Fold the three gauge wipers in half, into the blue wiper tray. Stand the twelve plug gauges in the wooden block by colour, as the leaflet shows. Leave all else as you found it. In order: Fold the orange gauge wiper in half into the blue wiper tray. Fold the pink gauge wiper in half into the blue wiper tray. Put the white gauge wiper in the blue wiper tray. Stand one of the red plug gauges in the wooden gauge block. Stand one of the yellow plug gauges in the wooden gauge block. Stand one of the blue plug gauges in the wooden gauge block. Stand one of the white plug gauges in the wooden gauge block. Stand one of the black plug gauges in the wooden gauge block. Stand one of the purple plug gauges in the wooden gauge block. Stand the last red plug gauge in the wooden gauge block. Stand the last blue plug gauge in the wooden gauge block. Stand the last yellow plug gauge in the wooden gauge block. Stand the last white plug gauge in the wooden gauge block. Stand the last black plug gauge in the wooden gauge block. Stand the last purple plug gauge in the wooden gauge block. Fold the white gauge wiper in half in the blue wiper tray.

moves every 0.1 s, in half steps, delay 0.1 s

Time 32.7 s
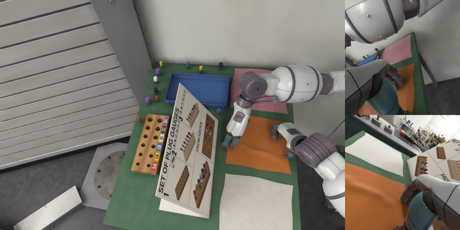C557 R537730363495600501444498417065t520512653i530600655m506596655e660694396 L582731351495600501517501402066t521488653i530399655m506404655e652693235

R499510502497500500500i500495500m500495500 L498510499503500500500m500505500
Ri500495500m500495500 Lt500494500i500505500m500505500
Ri500495500m500495500 Li500505500m500505500
R499510502498498503500i500495500m500495500 L499512502t500494500i500506500m500505500
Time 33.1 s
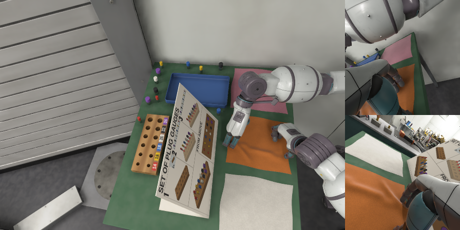C557 R537730363495600501444498417059t521512653i530595655m506589655e660694396 L582731351495600501517502402060t521488653i530402655m506411655e652693235

Ri500494500m500495500 Lm500506500
R500510500497500500500i500494500m500495500 Li500501500m500505500
Ri500494500m500495500 Lm500506500
Ri500494500m500495500 Lt500493500i500501499m500506500
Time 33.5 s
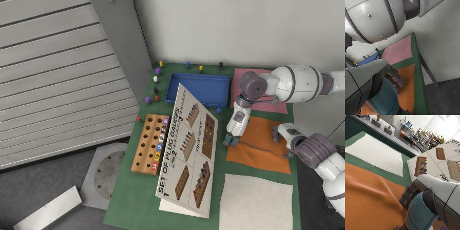C557 R537730363494600501444497417053t521511653i530588655m506583655e660694396 L582730351495600501518502402057t521488653i530402655m506418655e652693235

R499512502i500494500m500495500 Lm500506500
Ri500493500m500495500 L499510502t500493500m500506500
R500512503i500492499m500494499 L499510502t500492500i501500500m500506500
Ri500491499m500494500 Li500499500m500506500
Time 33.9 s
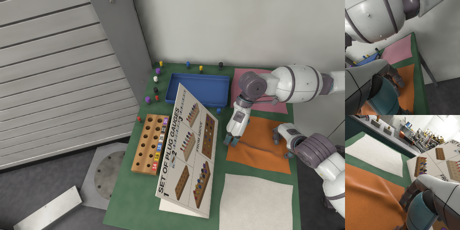C557 R537730363494600500444496417050t521510653i530586656m506577655e660694396 L582731351495600501518501402052t521487653i530403654m506425655e652693235

R500512503i500491499m500495500 Lm500506500
Ri500494500m500495500 Lt501492500m500506500
Ri500494500m500495500 Lm500506499
Ri500493500m500495500 Lt501491500m500506499
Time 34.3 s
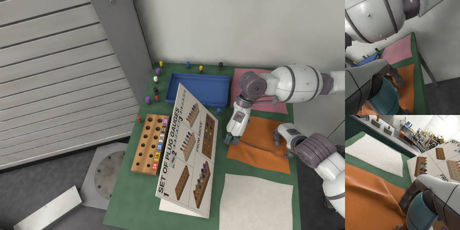C557 R537730363494600500444497417042t521511653i530577655m506570655e660694396 L582731351495600500517501402049t521487654i530402654m506432655e652693235

Ri500492499m500495500 Lm500506499
Ri500491499m500495500 Lt500490500m500505500
Ri500490499m500495500
Ri500490498m500495499
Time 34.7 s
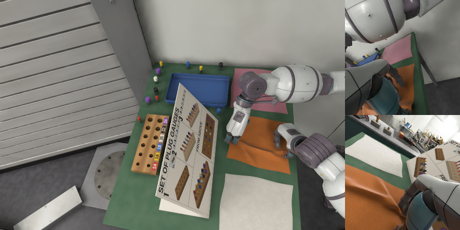C557 R536730362493600499444496417037t521511653i530574656m506564655e660695396 L582731351495600500518501402044t521486654i530402654m506439654e652693235

Ri500488498m500497500 Lt500489499
Rt501512500i500490497m500499499
Rt502526498i499483494m501495498
Rt503539494i499477490m501490495 Lt500489500
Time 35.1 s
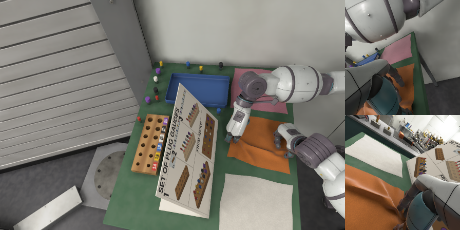C557 R537730363494600500444497417021t521517653i529558653m506560654e661695397 L582731351495600500517501402042t521484653i530402654m506440654e652693235

Rt504543490i499481490m501489494 Lt501489500
Rt503534490i500489494
Rt503532490m500495497 L499510502504500501500t501488499
Rt503532490 Lt501488499
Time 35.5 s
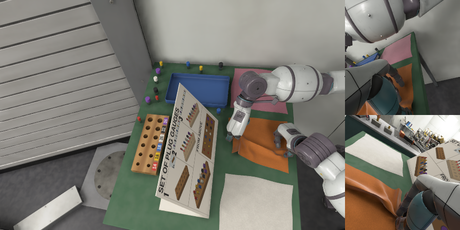C557 R537730363494600500444497417000t521532652i529551651m507554651e661695397 L582730351495600500517501402041t521482654i529402654m506440654e652693235

Rt503532490
Rt503533490 Lt501489499
Rt503533489
Lt501489499
hold
Lt501490500
hold
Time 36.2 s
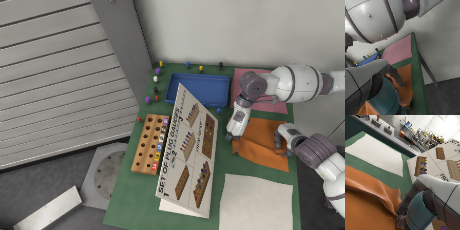C557 R537730363494600500444497417000t521534652i529553651m505554651e661695397 L582730351495600501517502402036t521477654i529402654m506440654e652693235

Lt501490499
Lt501489499
Lt501488499
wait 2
Lt501489499
Lt501488499
hold
Lt501488499
Lt501487499
hold
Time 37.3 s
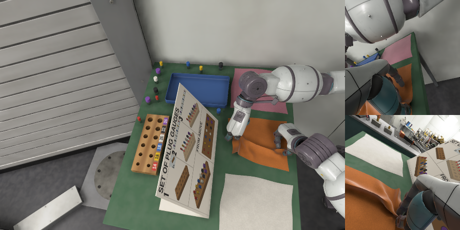C557 R537730363494600500444497417000t521534652i529553651m505554651e661694397 L582730351495600501517502402031t520472655i529402654m506440654e652693235

Lt501487498
Lt501486498
R498508499 L499508504
R498506499
L498506503t501490499
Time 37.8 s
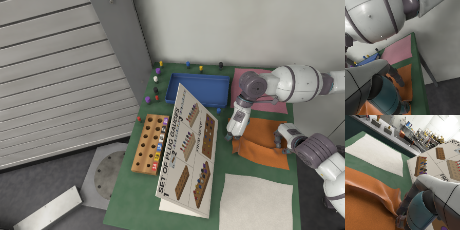C557 R537730363494600500444497417000t521534652i529553651m505554651e661695397 L582730351495600501517502402023t520464654i529402654m506440654e652693235

R498504499 L499504502
Lt501493499
Lt500494499
L500506500
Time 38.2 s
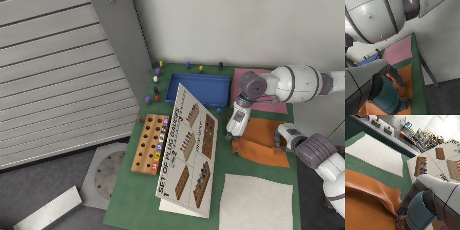C557 R537730363494600500444497417000t521534652i529553651m505554651e661695397 L582730351494600502517503402016t521458653i529402654m506440654e652693235

L500506500t500496500
Lt500496500
Lt500496500
Lt500495500
R500506500 Lt500494499
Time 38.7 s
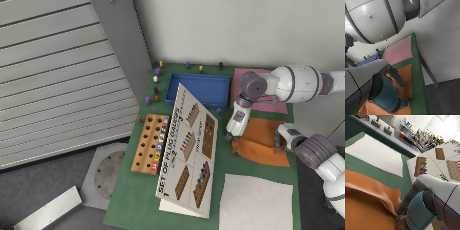C557 R537730363494600500444496417000t521534652i529553651m505554651e661695396 L582730351494600502517503402013t521455654i529402654m506439655e652693235

Lt500493499
Lt500492499
hold
Lt500491498i500501500m500502499
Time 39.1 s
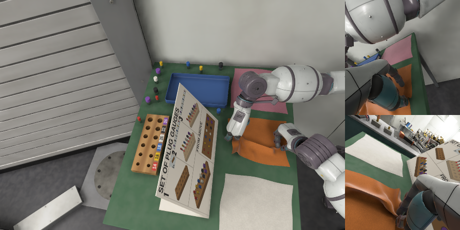C557 R537730363494600500444496417000t521534652i529553651m505554651e661695396 L582730351494600502517503402012t521453655i529402654m506439655e652693235

Lt502480493i500510499m501506497
Lt504468486i500519497m501511494
Lt505463482i500521496m501513493
Lt502470485i500515497
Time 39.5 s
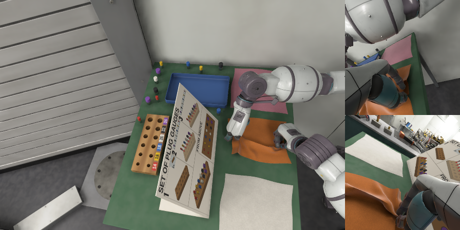C557 R537730363494600500444496417000t521534652i529553651m505554651e661695396 L582731351494600502517503402000t524431647i530417652m506444652e653693235

Lt501483491
Lm502505497
hold
R499504502 L500500500i500511497
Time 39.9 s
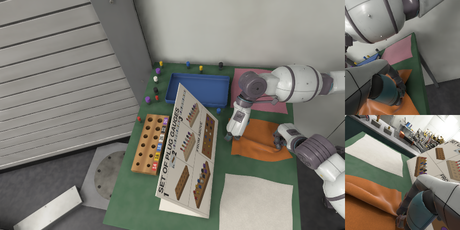C557 R537730363494600500444496417000t521534652i529553651m505554651e661695396 L582731351494600502517503402000t524429647i530417653m507445652e653693235

R499500502 L500496500
R500492500 L500490500
R500484500 L500484500
R500480500m502495497 L500478500
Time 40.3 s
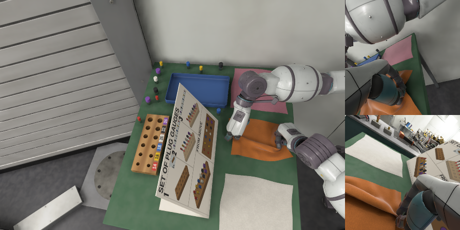C557 R537729363494600500444496417000t521534652i529553651m505554651e660694397 L582729351494600502517503402000t524429646i530417653m507446651e652693234

R500478500 L500476500
R500478500 L500476500
R499476502 L500478500
R500506500 L500506500
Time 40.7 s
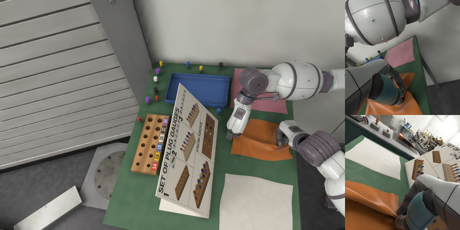C557 R537724363494600500444496417000t521534652i529553651m507555651e660693398 L582724351494600502517503402000t524429646i530417653m507447651e651691234

hold
hold
hold
hold
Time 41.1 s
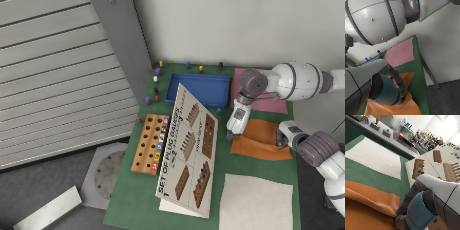C557 R536725363494600499444496417000t521534652i529553651m507555651e660694397 L582725351494600502517503402000t524429646i530417653m507447651e651692234

hold
hold
hold
L500502500
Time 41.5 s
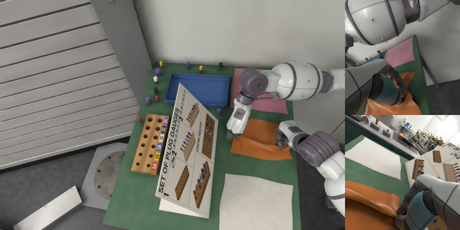C557 R537726363494600500444496417000t521534652i529553651m507555651e660694397 L582725351494600502517503402000t524429646i530417653m507447651e651692234

hold
hold
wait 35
R500496500t503531490i499485492 L498494499t501485492
R500490500t502526493i500494496m499501499 L498488496t500495497i499510498m499498499
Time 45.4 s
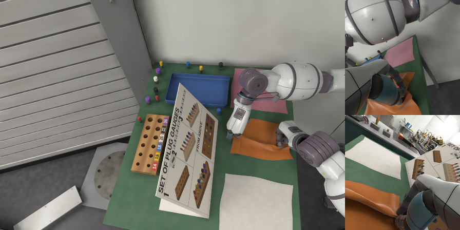C557 R537726363494600500444496417000t521534652i529553651m507555652e660694397 L582726351495600502517503402000t524429646i530417653m507447651e651692234

R499484492501506498500t501515498i501510502m499512502 L499486489498494499500t498515504i500509501m500490502
R498486483502512497500t500505500i500514501m499518502 L502488481497490498500t498525506i500508502m499478504
R498490473502516497500t500501501i500522503m500517502 L503492477497484498500t498523505i500506501
R498494468502518497500i500518501m500513501 L502494476497482498500t497521504
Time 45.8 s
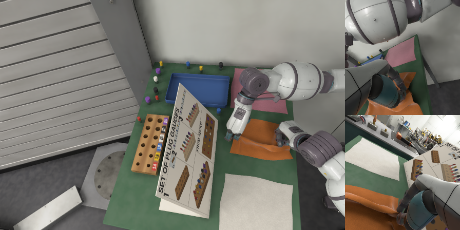C557 R537723361495600500441497420002t522542652i530563653m506566653e660694397 L582723349495600501521502402000t524440649i530422654m507438652e651692233

R497500465502516497500i500509501m500505501 L503500477497482498500m500495501
R497506469501516498500i500500499m499500500 L502506478498486499500
R496514473500512500500i500497500m500498500 L502516478500488500500
R497522475500510500500 L501520480500490500500
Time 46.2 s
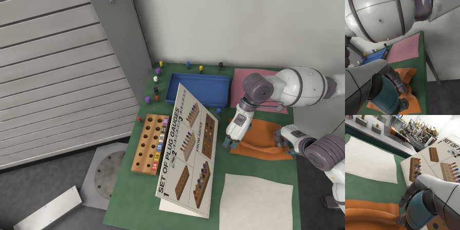C557 R536723355497600502431500427018t521540653i530578654m506578655e660695392 L582723344497600499533500405015t521460653i530424655m506424655e654693230

R498522480 L500522484499492502500
R500520484502506501500 L499520489
R499516489 L499518494500498500500
R499512492500502500500 L498512496500498500500
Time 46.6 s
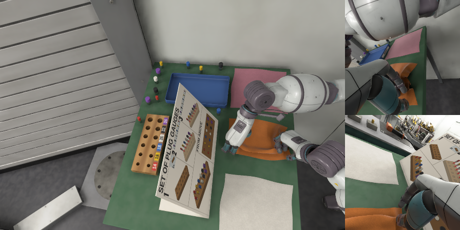C557 R535727351498600502428500431016t521540653i530576654m506576654e661697389 L583727341497600499538500407016t521460653i530424655m506424655e657695227

R498506496 L500506497
hold
hold
hold
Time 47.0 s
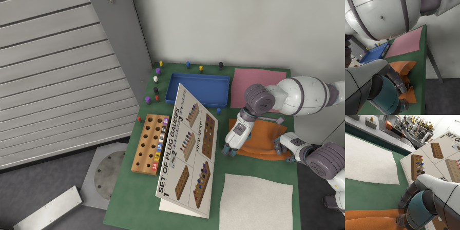C557 R535729350498600502427500432016t521540653i530576654m506576654e661698388 L582729340497600499539500408016t521460653i530424655m506424655e658695227

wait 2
R498496496499500502500 L501498498497500500500
R498492493496500505500 L504494495496498502500
R496490489495500506500 L507492495493498502500
R493488487494500508500 L509492492490498503500
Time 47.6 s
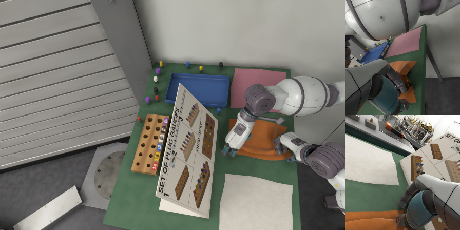C557 R535728349496600501427498432016t521540653i530576654m506576654e661698388 L583728340496600497539499408016t521460653i530424655m506424655e658695227

R491488483493500509500 L509490489489500504500
R491492483493500509500 L511494486492500504500
R494506488 L508504486493500502500
R498514493 L505512491497500500500
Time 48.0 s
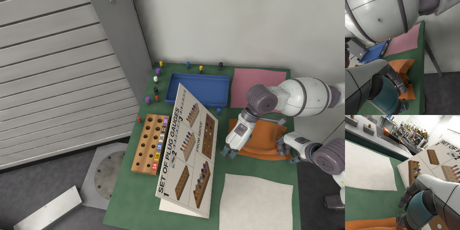C557 R533726345491599496427491432016t521540653i530576654m506576654e662699386 L584727337493599491540494408016t521460653i530424655m506424655e657695226

R500518497 L500510497
R500512500 L500510500
R500506500
hold
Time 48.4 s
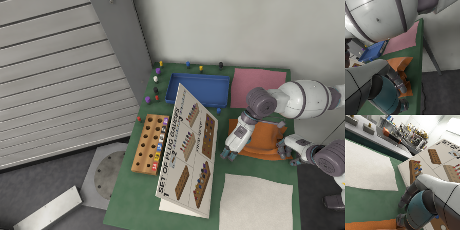C557 R533729344490599496427490432016t521540653i530576654m506576654e663700385 L585729336493599490540493409016t521460653i530424655m506424655e658695225

hold
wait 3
R500502500 L500502500
L500504500
R500504500
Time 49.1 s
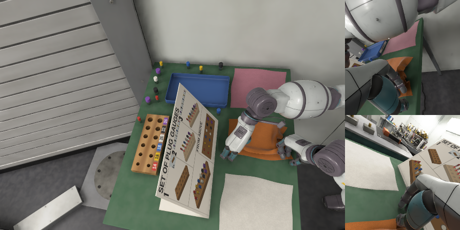C557 R533729344490599496427490432016t521540653i530576654m506576654e663700385 L585729336493599490540493409016t521460653i530424655m506424655e658695225

L498504499
R500504500 L498504499
L501506498
L500504500
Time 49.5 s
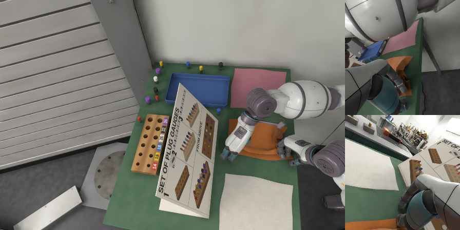C557 R533730344490599496427490432016t521540653i530576654m506576654e663700385 L585730336493599490540493409016t521460653i530424655m506424655e659695225

R500502500 L500506500
hold
Li500499500
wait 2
R498502499 L500504497
R498502496 L498504493i500498501
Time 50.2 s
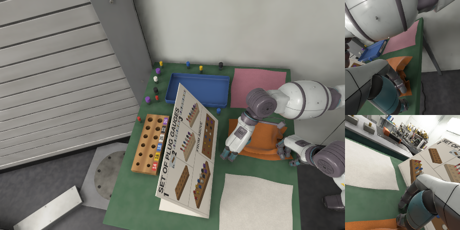C557 R533730344490599496427490432016t521540653i530576654m506576654e663700385 L585730336493599490540494409016t521460653i530424654m506424655e659695225

R496502492 L496504489
R494502488t501500500 L494504485
R492502484 L491504480
R492502481 L489504478i500501500
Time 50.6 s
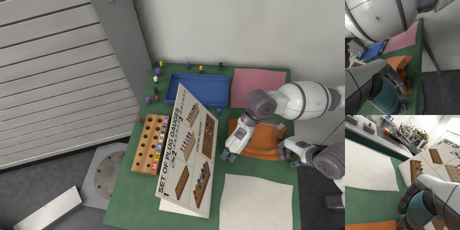C557 R532730343490599496427490432017t520538653i530576654m506576654e663700385 L585730334493599490540494408017t521460653i530422655m506424655e659695224

R492502481t502502500 L491504480
R492502481 L492502478
R492502481 L492502478i500502500
R492500481t503503499 L491502480
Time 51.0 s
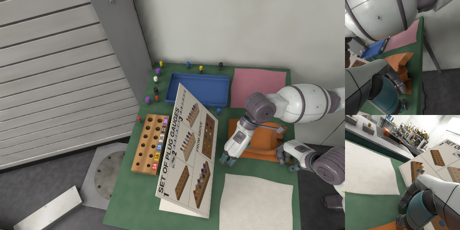C557 R531730339490599496427490432018t520538654i530576654m506576654e661699382 L583730330493599490540493409017t521460653i530422655m506424655e659694221

R492500481t503503499 L491502480
R492500481t502503499 L491502480i500502499
R492500484t499500500 L492502478i500502499
R494500485 L493502479
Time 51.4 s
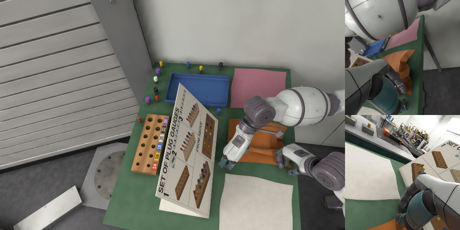C557 R530730335490599496427490432014t523541653i530576654m506576654e660699380 L581730326493599490540493409016t521460653i530424655m506424655e659694219

R494502485 L492500481
R494502482t499499500 L492502481
R494504482 L492504481
R494504482 L492506481i500499500
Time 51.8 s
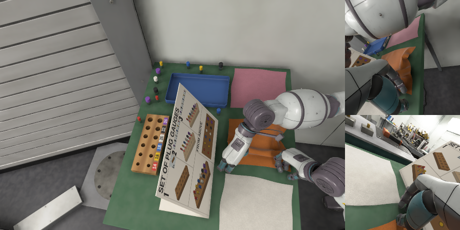C557 R528730332490599496427490432016t521540653i530576654m506576654e658699378 L580730322493599490540493409016t521460653i530425654m506424655e659693216

R494504482t500501500 L492506481
R494504482 L491506480
R494502482t501502500 L491504480
R494504482t502503500 L491504480
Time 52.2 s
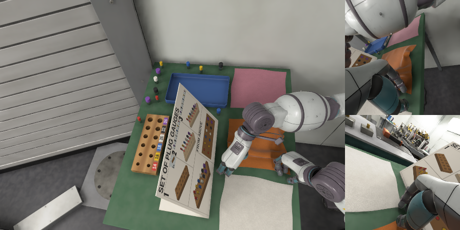C557 R527730329490599496427490432018t520538653i530576654m506576654e657698376 L579730319493599490540494408017t521460653i530423655m506424655e660692214

R494502485 L492504484i499502500
R495502491t503504500 L494502488
R497502495 L496502492
Li500502500
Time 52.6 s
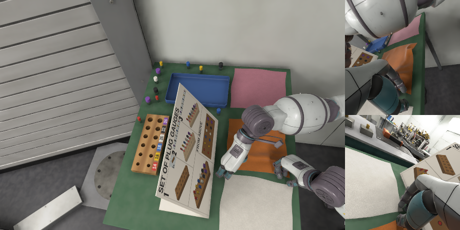C557 R527730327490599496427490432016t521539654i530576654m506576654e656698374 L578730316493599490540493408016t521460653i529423655m506424655e660691212

hold
Li500502499
hold
R498496499e500498510 L498496499
R500482500t502501499e493490528 L498482499
R499478502t501500499e491488534 L498476499i500499500
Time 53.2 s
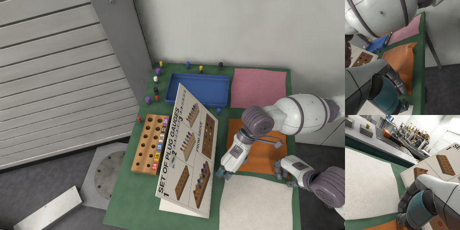C557 R526730326490599496427490432015t522541654i530576654m506576654e656698375 L577730316493599490540493409015t521460653i530425654m506424655e660691211

R499484502t499499500e494490521
hold
Rt499499500
Rt499499500
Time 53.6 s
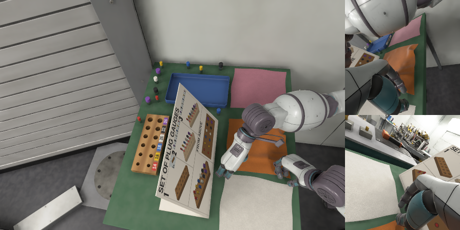C557 R527727326490599496427490432015t522540653i530576654m506576654e655696379 L577727316493599489540493409016t521460653i530424654m506424655e659691211

hold
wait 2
L502502501
hold
hold
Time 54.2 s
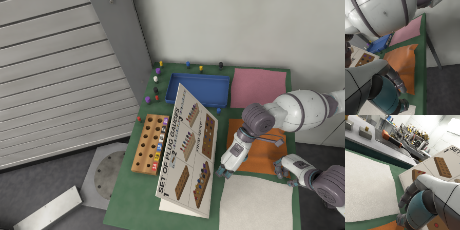C557 R526726326490599496427490432016t521540653i530576654m506576654e655696379 L577727316493599489540493409016t521460653i530424654m506424655e659690211

hold
R503498510500498500500t500498500i500502500m500502500 L500496510501502498500t500502500i500498501m500498500
R505494522t500494500i500506500m500506500 L501492521503504500500t500505500i500494501m500495500
R509490537501496498500t500491500i500509500m500509500 L501488537504508501500t500508500i500491500m500492500
R511488544502496497500t500489500i500511500m500510500 L503488548507510501500t500510500i500490500m500490500
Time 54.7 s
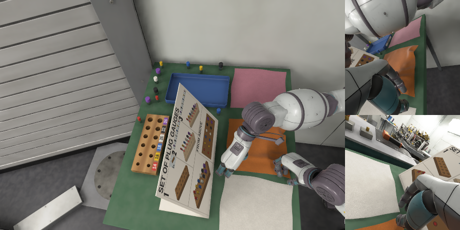C557 R527726328490599496428490431020t521538653i530578654m506578654e655696381 L577726318493599491539494408020t521462653i530422655m506422655e658690212

R512488553504494498500t500491500i500509500m500509500 L504486557508512499500t500509500i500491500m500491500
R513490554504494498500 L502490558507512498500
R514496557505494497500 L503492561506510499500
R514498557504494495500 L504496562506510499500
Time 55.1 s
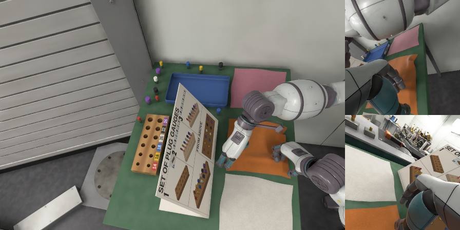C557 R530723340491600499431493428043t521526653i530590654m506590654e656694390 L578723331493600496530499405042t521473653i530410655m506410655e654691221

R512506558504492495500 L504506562504510498500
R514512557502492497500 L504514559502510497500
R511518550502492497500 L503518551501508498500
R509522540502494497500 L502522542503506500500
